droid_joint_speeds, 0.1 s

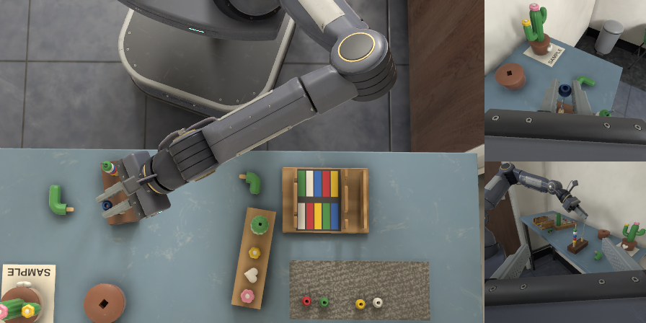R joints 92 12 48 102 50 97 50, 356 -316 277, 34 93 -11, 94 -33 11, 110. L joints 33 44 61 95 129 -24 -7, 606 57 186, 56 -60 -56, -73 -69 1, 19. Torso joints 391. Base. Camera 604 321 1434, -12 -5 -99, -34 94 0

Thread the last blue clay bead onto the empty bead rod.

[0.00, 0.00, 0.00, 0.00, 0.00, 0.00, 0.00, 0.00, -0.01, 0.03, -0.06, 0.03, -0.05, 0.08, 0.02, 0.87, 0.000, 0.000, 0.000, 0.00]
